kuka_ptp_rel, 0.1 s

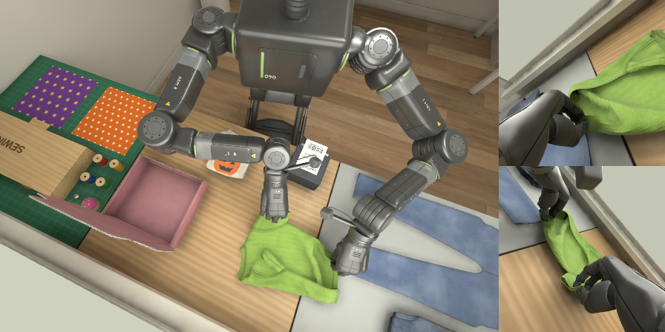R joints 87 15 -89 109 43 -87 82, 467 51 72, 1 -1 -100, 98 21 0, 0, tips 16 48 120, 25 56 125, 3 55 124, -13 52 122, -28 53 109. L joints 64 50 -59 102 44 -71 45, 574 245 44, 0 0 -100, -100 4 0, 0, tips 16 -47 121, 18 -62 126, 4 -58 125, -12 -52 122, -28 -55 109. Torso joints 206. Base. Camera 613 -1 779, -36 -8 -93, -19 98 -1

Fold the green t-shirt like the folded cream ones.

R: PTP_REL {A1 0.07, A2 0.83, A3 0.06, A4 1.22, A5 0.11, A6 -0.27, A7 -0.11}
L: PTP_REL {A1 -0.34, A2 0.23, A3 0.01, A4 1.13, A5 -0.26, A6 -0.35, A7 0.62}
